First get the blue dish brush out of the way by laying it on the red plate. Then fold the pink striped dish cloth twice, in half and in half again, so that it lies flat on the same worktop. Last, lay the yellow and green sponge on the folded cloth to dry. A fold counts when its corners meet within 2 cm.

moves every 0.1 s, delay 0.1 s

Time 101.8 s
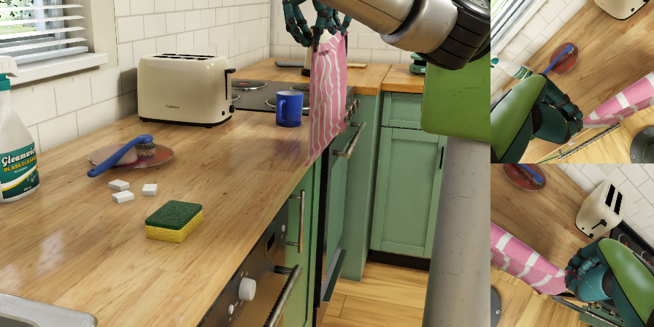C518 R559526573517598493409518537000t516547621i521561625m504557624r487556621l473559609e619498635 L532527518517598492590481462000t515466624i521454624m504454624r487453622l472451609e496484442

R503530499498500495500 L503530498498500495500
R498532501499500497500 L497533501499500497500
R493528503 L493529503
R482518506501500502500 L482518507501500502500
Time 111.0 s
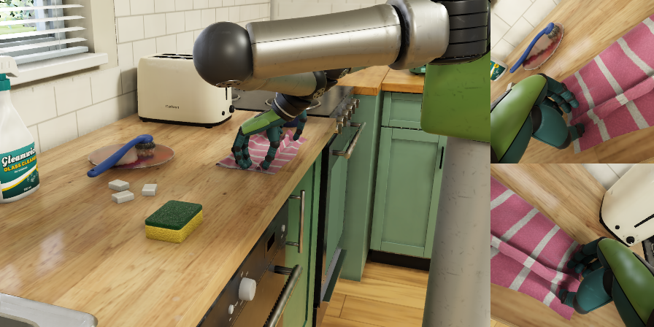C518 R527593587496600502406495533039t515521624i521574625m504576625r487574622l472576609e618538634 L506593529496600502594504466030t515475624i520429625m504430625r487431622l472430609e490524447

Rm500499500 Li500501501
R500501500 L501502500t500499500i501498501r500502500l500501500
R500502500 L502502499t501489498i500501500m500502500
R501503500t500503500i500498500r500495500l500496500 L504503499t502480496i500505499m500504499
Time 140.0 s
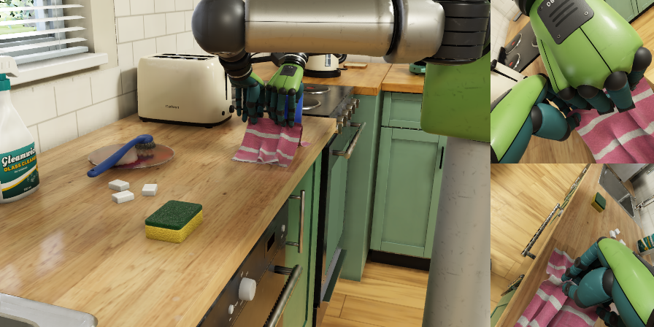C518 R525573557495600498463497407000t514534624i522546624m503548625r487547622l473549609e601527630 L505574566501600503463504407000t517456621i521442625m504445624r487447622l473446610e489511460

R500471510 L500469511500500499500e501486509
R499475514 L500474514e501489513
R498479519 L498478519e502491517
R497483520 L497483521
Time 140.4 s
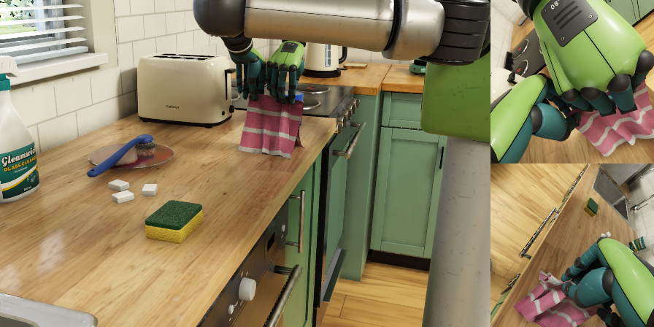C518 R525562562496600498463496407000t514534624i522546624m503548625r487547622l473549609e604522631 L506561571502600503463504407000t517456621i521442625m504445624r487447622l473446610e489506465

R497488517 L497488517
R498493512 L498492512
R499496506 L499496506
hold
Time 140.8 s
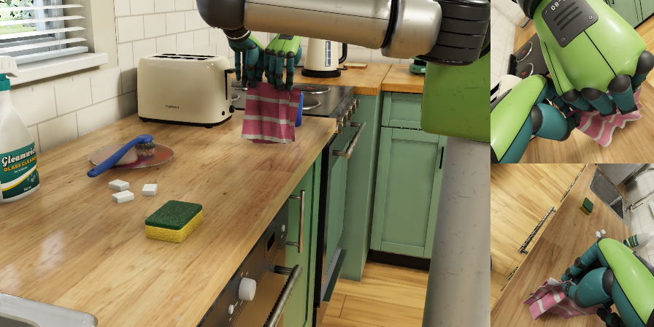C518 R524557568496600498463496407000t514534624i522546624m503548625r487547622l473549609e605520632 L505556578502600503463504407000t517456621i521442625m504445624r487447622l473446610e490505471

L500500500
hold
hold
hold
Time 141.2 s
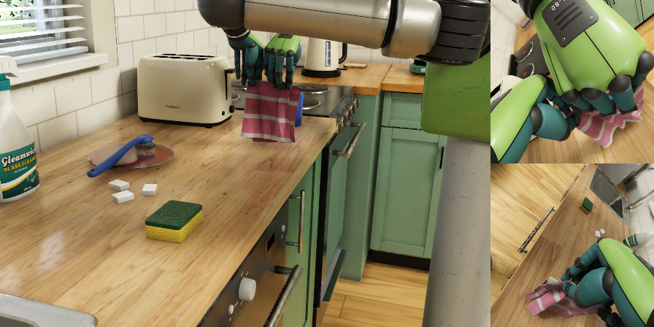C518 R524557569496600498463496407000t514534624i522546624m503548625r487547622l473549609e605520632 L505556578502600503463504407000t517456621i521442625m504445624r487447622l473446610e490505471

hold
hold
hold
hold
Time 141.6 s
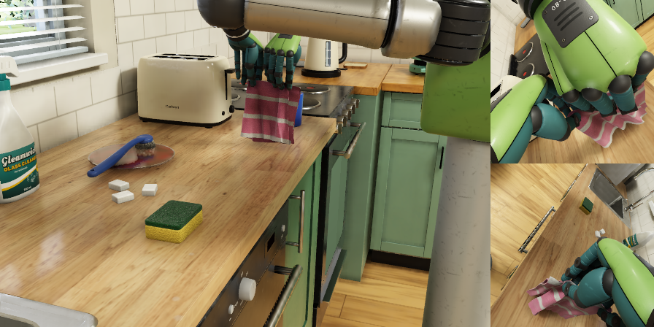C518 R524557568496600498463496407000t514534624i522546624m503548625r487547622l473549609e605520632 L505556578502600503463504407000t517456621i521442625m504445624r487447622l473446610e490505471

hold
hold
hold
hold
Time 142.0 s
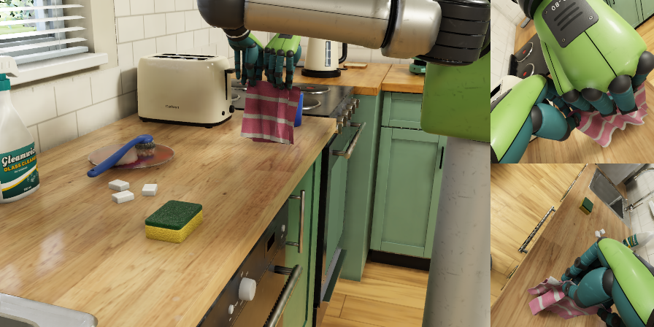C518 R524557568496600498463496407000t514534624i522546624m503548625r487547622l473549609e605520632 L505556578502600503463504407000t517456621i521442625m504445624r487447622l473446610e490505471

hold
hold
hold
hold
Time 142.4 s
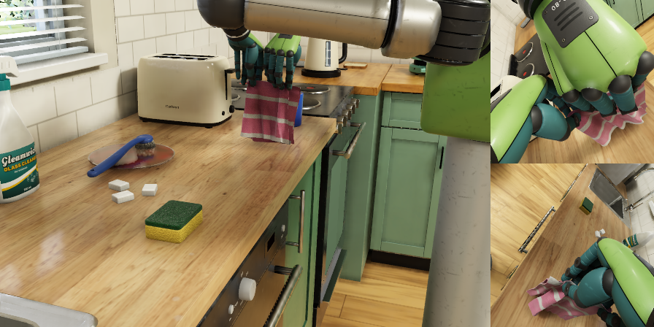C518 R524557568496600498463496407000t514534624i522546624m503548625r487547622l473549609e605520632 L505556578502600503463504407000t517456621i521442625m504445624r487447622l473446610e490505471

hold
hold
hold
hold
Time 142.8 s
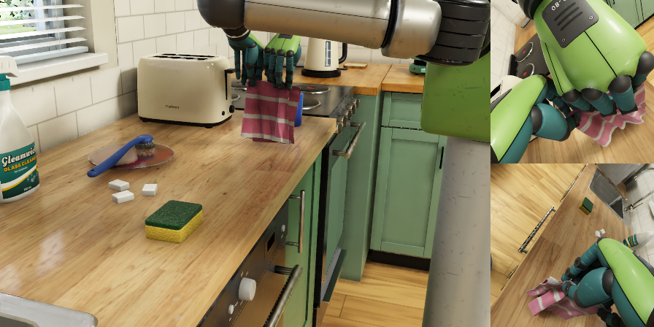C518 R524557568496600498463496407000t514534624i522546624m503548625r487547622l473549609e605520632 L505556578502600503463504407000t517456621i521442625m504445624r487447622l473446610e490505471

R499504497 L499504497
R498508493e496500498 L498508494
R495513488e492501496 L495513488
R493514483501500500500 L493515482
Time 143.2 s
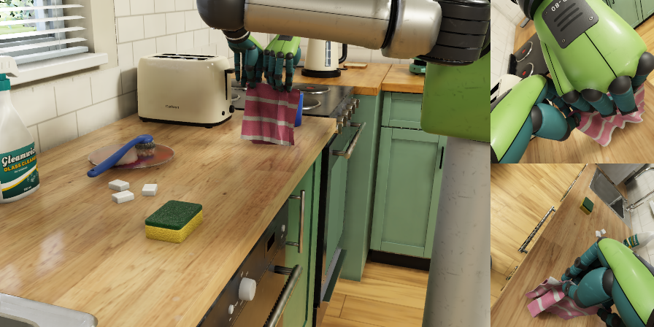C518 R523559566496600498463497407000t514534624i522546624m503548625r487547622l473549609e603521631 L504558576502600503463504407000t517456621i521442625m504445624r487447622l473446610e489507468

R491513477503500499500 L491512477501500500500
R489508473504500499500 L489508474502500500500
R489506471504500498500 L489506472502500499500e500505470
R489505472504500498500 L489506472
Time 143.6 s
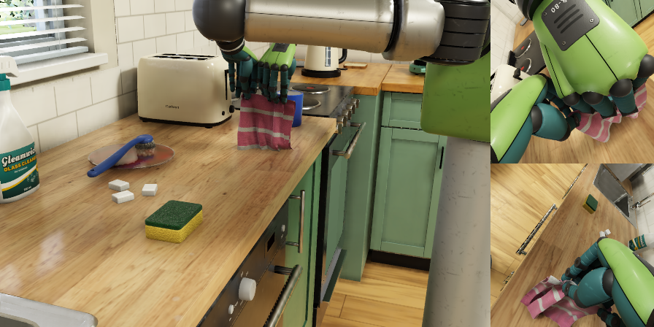C518 R519564556497600502463501407000t514534624i522546624m503548625r487547622l473549609e593521626 L500563566502600505463506407000t517456621i521442625m504445624r487447622l473446610e489510457

R489506473504500499500 L489506472501500499500
R489507472504500499500 L489508472502501499500
R490509473504500499500e477495481 L489510474502501499500
R490512475504500499500e478496480 L490512475502500499500
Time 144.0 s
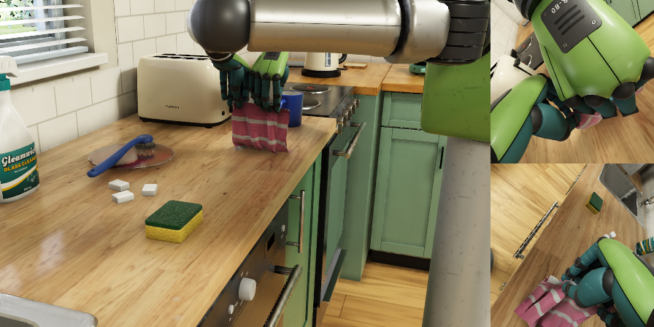C518 R514567545500600508463508407000t514534624i522546624m503548625r487547622l473549609e582519618 L495566554504600508462509408000t517456621i521442625m504445624r487447622l473446610e490514444

R491515476504500499500e479500480 L491515476503500499500
R491518476504500498500e480502479 L491518476504500498500
R491519478504500498500 L491519477504500498500
R491520478504500499500 L491520478504500498500
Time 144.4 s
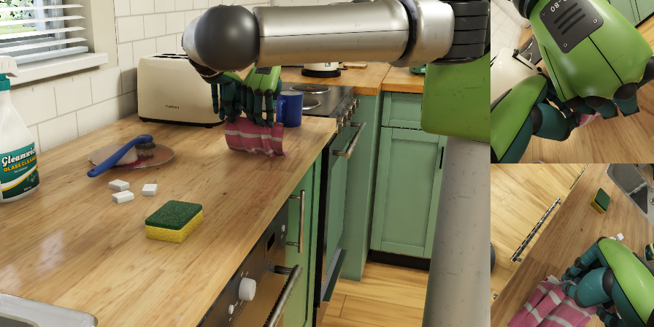C518 R510574534503599514464515408000t514534624i522546624m503548625r487547622l473549609e573520609 L491573544506599513463514408000t517456621i521442625m504445624r487447622l473446610e492520434

R492520479504500499500 L492520479504500498500
R492521480504500499500 L492521480504500499500
R493520483503500499500 L493521483503500499500e507508486
R494520484503500499500 L494521484503500499500
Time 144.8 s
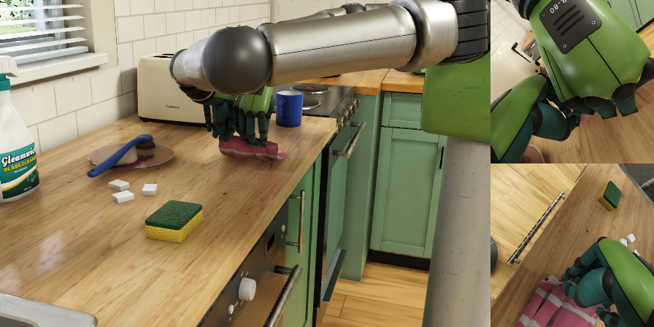C518 R506583526505598520464521409000t514534624i522546624m503547625r487547622l473549609e566523599 L487582535508598519463521409000t517456621i521442625m504445624r487447622l473446610e495525426

R494519486503500499500 L494520485503500499500
R495517486 L495518486502500499500
R496513489501500500500e495513487 L496513489
R497508491e497514490 L496507491
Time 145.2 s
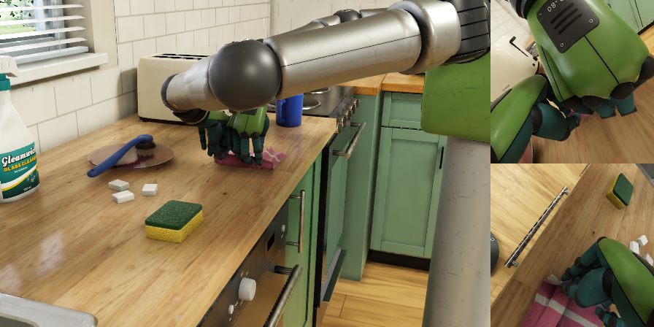C518 R504591520507597523465524410000t514534624i522546624m503547625r487547622l473549609e563527592 L485590529510597522463524410000t517456621i521442625m504445624r487447622l473446610e498529422

R498503495e499509495 L498503495
R499501498
R500500500
hold
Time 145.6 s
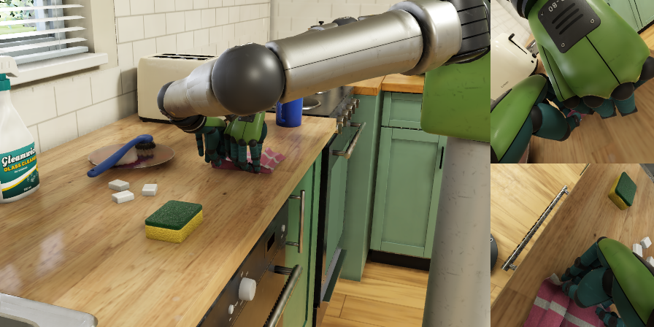C518 R503592518506597524465525410000t514534624i522546624m503547625r487547622l473549609e562529591 L484591528510597522463524410000t517456621i521442625m504445624r487447622l473446610e498529422

hold
L500500500501500500500
Rt503516495i498495498m501499499r500503500l499503500 Lt500493498i499508498m500501500r500498500l499498500
Rt502507499i500507501m501507500r500508500l499506500 Lt499503501i499502499m500498500r500494500l500494500
Rt501500500i500508500m501512500r500510500l500511500 Lt498510503i500498500m500495501r500492500l500492500
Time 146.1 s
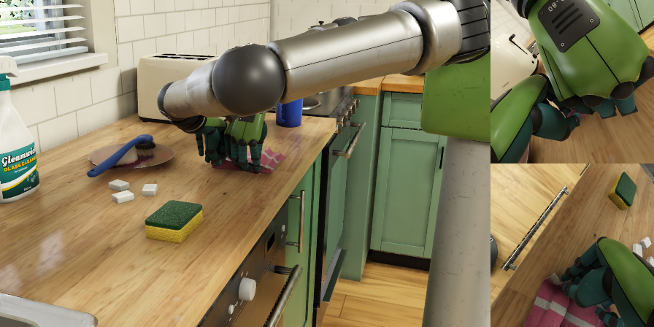C518 R503592518506597524465525410000t514534624i521547625m504548625r487549622l472551609e562529591 L484591528510597523463525410000t517457622i521442625m504444625r487446622l472445610e498529421

Rt502498501i499510500m500512500r501508500l500510500 Lt498511503i500497500m500495501
Rt502496501i499514499r500507500l500506500 Lt499509502i500496501l500496500
Ri500510500m500503501l500504500 Lt500504500
Rt500499500i500504500r500503500 Lt500501500
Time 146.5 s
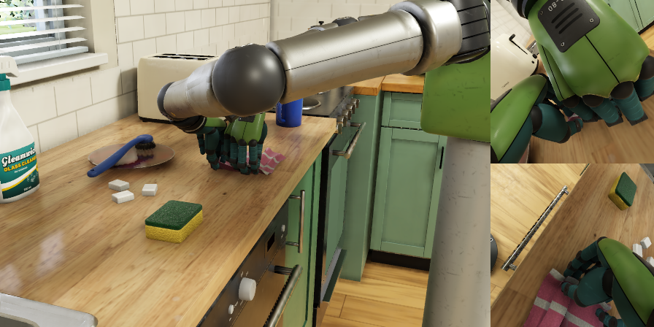C518 R503592518506597524465525410013t515533625i521561625m504561625r487560622l472561609e562529591 L484591528510597523463525410013t515467625i521439625m504439625r487439622l473437610e498529421

Ri500499501 L500500500499500500500
R499500498495500502500 L499500498495500502500t500499500
R498499497490500504500 L499500497490500504500
R498499496487500505500i500499500 L499499497487500505500
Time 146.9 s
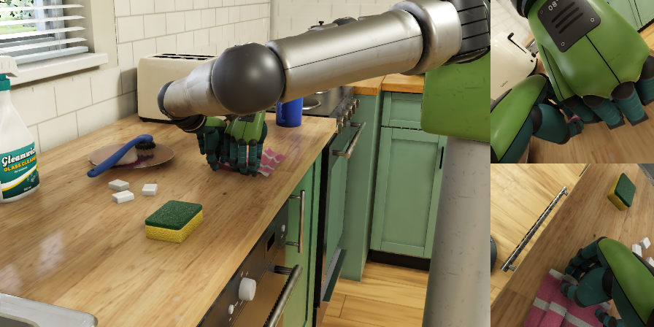C518 R503592517504598519464519409014t515533624i521562626m504561626r488561622l472563609e564532593 L483592527508598518463520409014t515468624i521439626m504439625r487439622l473437610e497527423

R498500495487501505500 L498499495487500505500i500501500
R497500493490500504500 L496500492490500504500i500501500
R497500491493500503500 L496500490493500503500
R496500489 L496500489e501493497
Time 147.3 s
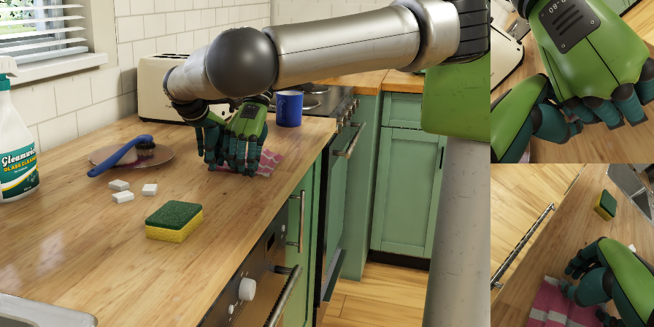C518 R501592514498600503463502407014t515532624i521561626m504561626r488562622l472563609e567538596 L482591524501600502462502407013t515467624i521439626m504439625r487439622l473437610e496523424

R496499489 L496497489i500501499
R496492491 L497491491
R498485494 L498485494
R499484497 L498485498
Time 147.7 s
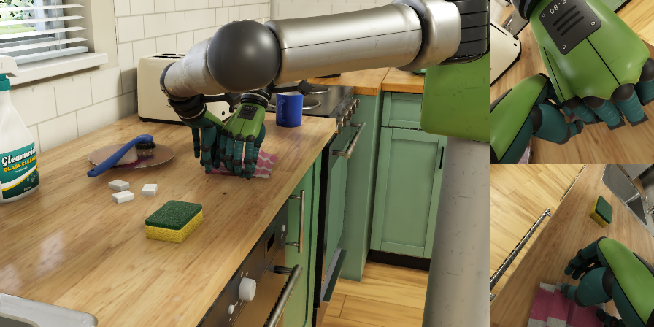C518 R500590510497600501463500407014t515532624i521561626m504561626r488562622l472563609e565537593 L481589519500600500462500407013t515467624i521440625m504439625r487439622l473437610e497521422

R500488498 L499489498
R500491501e499492502 L499493498
R502491506 L499496499
R505489514 L499495499
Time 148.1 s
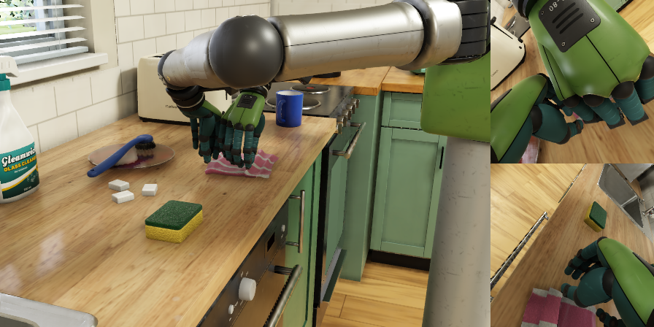C518 R500584510497600501463500407014t515532624i521561626m504561626r488562622l472563609e565533594 L480584519500600500462500407013t515467624i521440625m504439625r487439622l473437610e497520421

R508488521 L499493497
R512492532 L499491495
R515498541 L497490493
R516501546e527500535 L496490491
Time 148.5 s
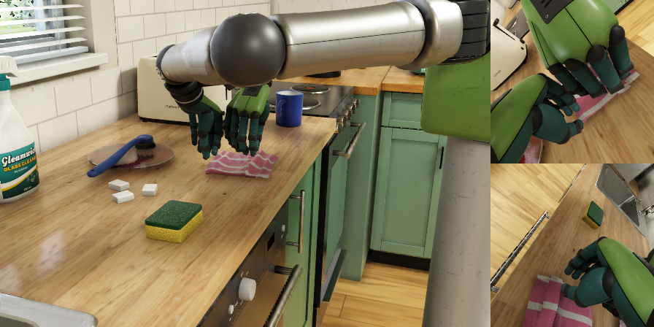C518 R504581521497600501463500407014t515532624i521561626m504561626r488562622l472563609e573533605 L479581517500600500462500407013t515467624i521440625m504439625r487439622l473437610e498519419

R516502545500500500500e528499532 L496492489
R514502539e526500526 L497494491
R512501532 L497496493
R508501522 L498497495
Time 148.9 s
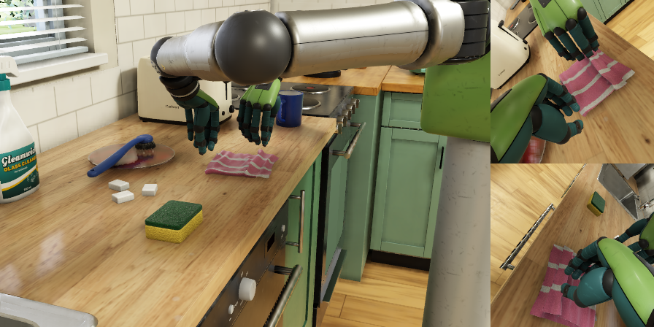C518 R511581539496600501463500407014t515532624i521561626m504561626r488562622l472563609e584533617 L478578513500600500462500407013t515467624i521440625m504439625r487439622l473437610e500518416

R505501513 L498498497
R502500506 L499499499
hold
R500500500
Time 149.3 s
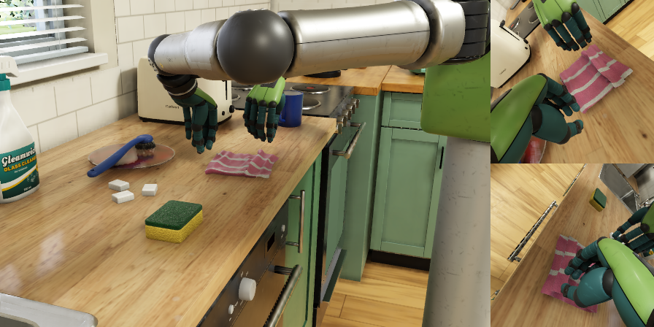C518 R513581544496600501463500407014t515532624i521561626m504561626r488562622l472563609e586533619 L477577512500600500462500407013t515467624i521440625m504439625r487439622l473437610e500518415

hold
R499500500500501500500
R495500501500504500500
R490501503500508500500
R484501504499512500500
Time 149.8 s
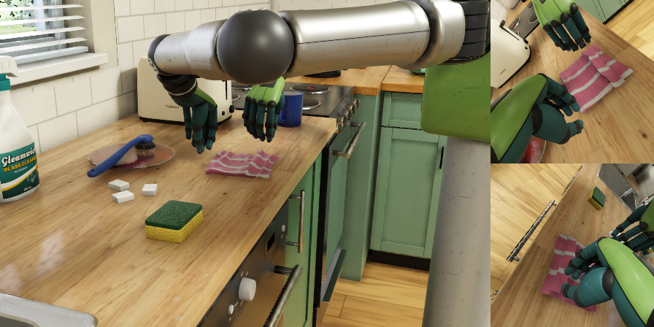C518 R512581544497600501459500409014t515532624i521561626m504561626r488562622l472563609e586533619 L477577512500600500462500407013t515467624i521440625m504439625r487439622l473437610e500518415

R480501505499515499500
R478501506499517499500
R478502506500517500500
R478502506500517500500e493493495
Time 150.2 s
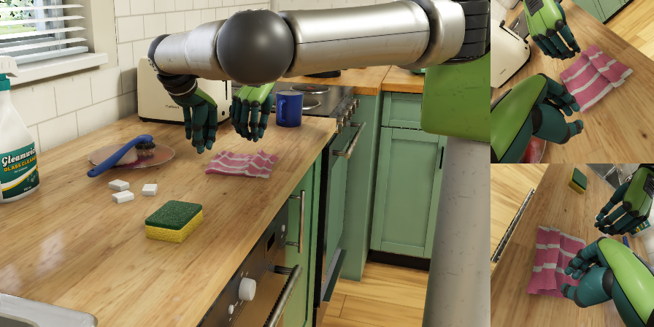C518 R503582547498600501439499420014t515532624i521561626m504561626r488562622l472563609e584532617 L477577512500600500462500407013t515467624i521440625m504439625r487439622l473437610e500518415

R479502505499517499500
R478501505499517499500
R478502506500517500500
R479503505500516500500
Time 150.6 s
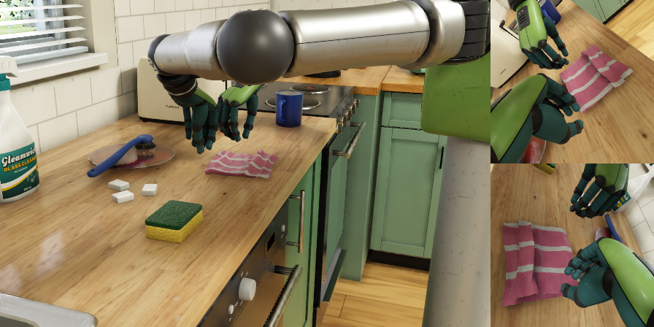C518 R494583549500600500421500439014t515532624i521561626m504561626r488562622l472563609e580530614 L477577512500600500462500407013t515467624i521440625m504439625r487439622l473437610e500518415

R482506505500513500500
R484510505500508500500
R486513504
R489513503
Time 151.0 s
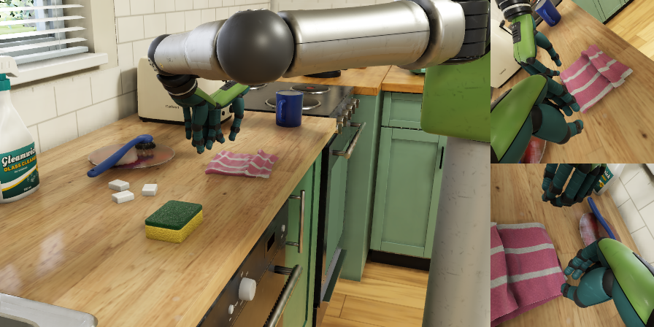C518 R486586552500600500412500452014t515532624i521561626m504561626r488562622l472563609e577532610 L477577512500600500462500407013t515467624i521440625m504439625r487439622l473437610e500518415

R492510502
R496505501
hold
hold
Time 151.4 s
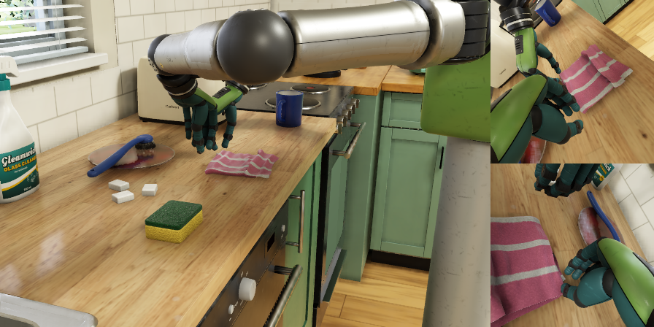C518 R483590552500600500412500452014t515532624i521561626m504561626r488562622l472563609e576534609 L477577512500600500462500407013t515467624i521440625m504439625r487439622l473437610e500518415

hold
R501503501499500501500
R502505502499500502500
R502506503499500502500
R501506502499500502500
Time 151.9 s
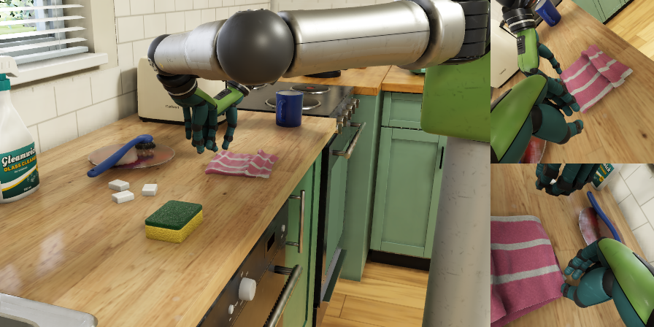C518 R484591553498600499412498452014t515532624i521561626m504561626r488562622l472563609e577535610 L477577512500600500462500407013t515467624i521440625m504439625r487439622l473437610e500518415

R501506501
R500506501
R499505500
R499504500e499499499
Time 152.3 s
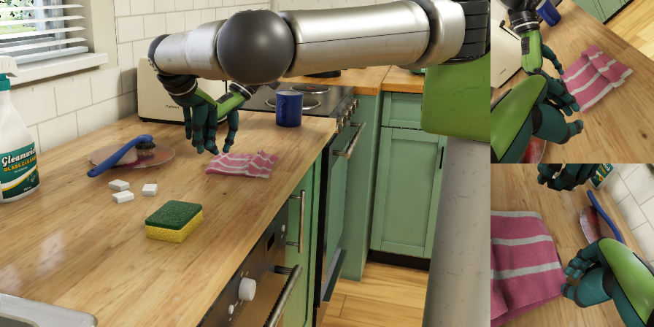C518 R484593553497600498412496452014t515532624i521561626m504561626r488562622l472563609e578537610 L477577512500600500462500407013t515467624i521440625m504439625r487439622l473437610e500518415

R500504500t500501500e499498500
hold
hold
hold
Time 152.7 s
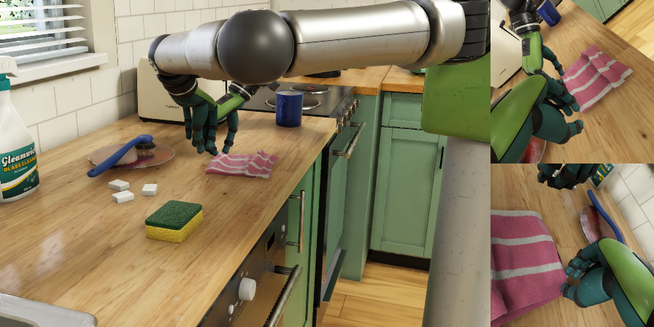C518 R484593553497600498412496452014t515532625i521561626m504561626r488562622l472563609e577536610 L477577512500600500462500407013t515467624i521440625m504439625r487439622l473437610e500518415

hold
R501504500501500498500
R502504500501500497500t499501500
R501503500501500498500
R501503500
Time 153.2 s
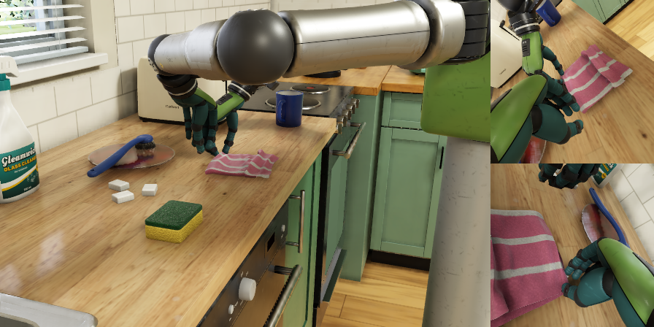C518 R484594553499600499412499452012t514534624i521561626m504561626r488562622l472563609e577535609 L477577512500600500462500407013t515467624i521440625m504439625r487439622l473437610e500518415

Rt501500500
Ri500500499
R501503501500500499500t501499500
R500503500501500498500 L501502502
R500503500502501497500t501500500i500498500m500498499r500498500l500498500 L503504505
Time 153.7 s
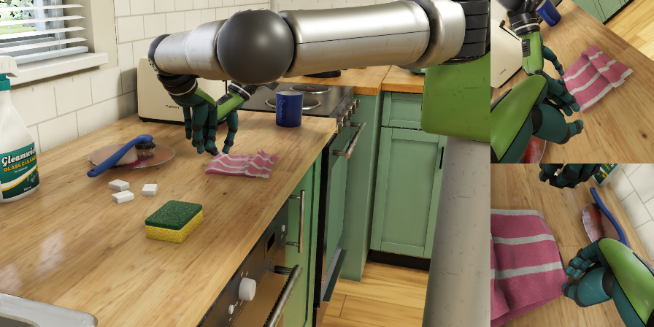C518 R484594553500600500412500452012t514534624i521561625m504561626r488562622l472563609e576535609 L477577512500600500462500407013t515467624i521440625m504439625r487439622l473437610e500518416

R499503499502506497500t501503500i500499500r500494500l500495500 L507507510
R499503498501512498500t501507498i500497499m500497499 L509510514
R500503497500515498500t502511497i500496499m500497499 L511513516
R500503498500515498500l500498500 L512514518e494501512
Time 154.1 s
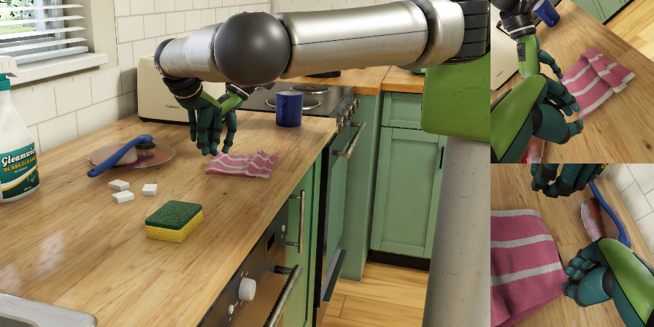C518 R484594553504600502407504462006t515538623i521559624m504559625r488556622l472559609e574534607 L480581517500600500462500407013t515467624i521440625m504439625r487439622l473437610e498519419

R499502498501515498500 L511513517
R499502499501514499500i500498500m500499500r500499500 L510511515
R499502499500509499500m500499500l500499500 L507509510
R500502499500504499500t501504499m500498500r500499500 L505505507
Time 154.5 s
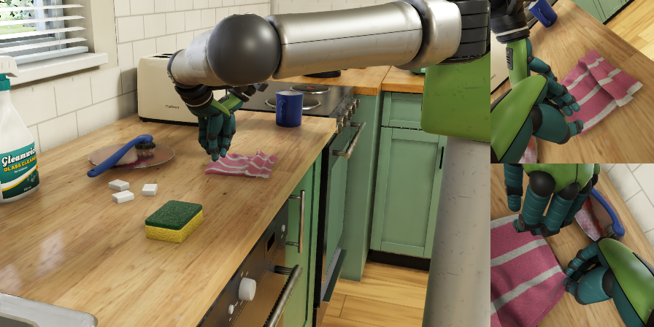C518 R484594552506600501402506483000t515542622i521556624m504557624r488555622l472557609e573533606 L486587524500600500462500407013t515467624i521440625m504439625r487439622l473437610e496520424

Rt501505499i500498500r500499500l500499500 L502502504
R500502500r500499500l500499500
Rt501506498i500497499m500499500r500498500l500498500
Rm500499500
L499501500
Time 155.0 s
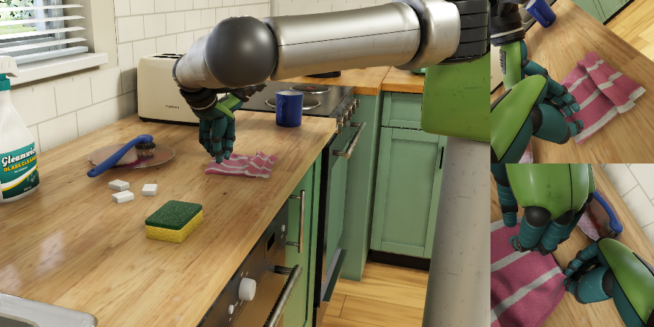C518 R483594552507600501402507484000t516542622i521556624m504554624r488553622l472555609e573533606 L486587525500600500462500407013t515467624i521440625m504439625r487439622l473437610e496521425

Rm500499500 L500504502
L500507504
L500509502
L499509499
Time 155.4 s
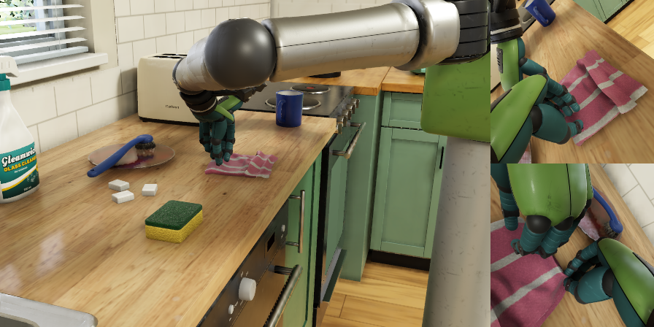C518 R483594552507600501402507484000t516542622i521556624m504554624r488553622l472555609e573533606 L486590526500600500462500407013t515467624i521440625m504439625r487439622l473437610e495522426

L498506494
L496503490
L496502487
L496502487
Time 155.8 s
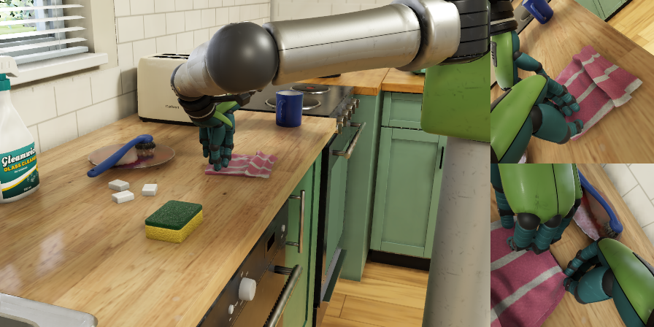C518 R483594552507600501402507484000t516542622i521556624m504554624r488553622l472555609e573533606 L485591522500600500462500407013t515467624i521440625m504439626r487439622l473437610e497522423

L496501487
L496501488
L496501489
L497502490
